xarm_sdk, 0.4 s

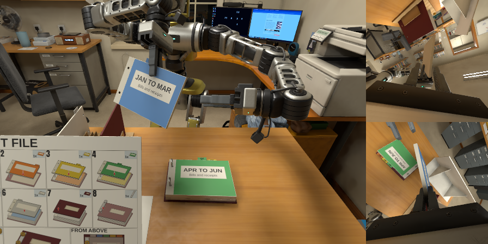R 500 116 1136, 56 12 -82, 83 -18 53, 8. L 535 278 1089, 3 -99 -11, 80 -5 60, 34. Base. Camera 995 362 1327, -80 -26 -55, -31 95 1
right.set_servo_cartesian([500.3, 115.9, 1136.5, 147.0, -11.7, 85.1])
right.set_gripper_position(60)
left.set_servo_cartesian([534.7, 277.8, 1088.8, 100.4, 52.2, 9.7])
left.set_gripper_position(260)
base.move(0.0, 0.0, 0.0)

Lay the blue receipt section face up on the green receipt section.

right.set_servo_cartesian([493.3, 145.0, 1138.5, 144.0, -7.7, 91.9])
right.set_gripper_position(0)
left.set_servo_cartesian([534.7, 275.5, 1092.2, 100.3, 53.1, 9.4])
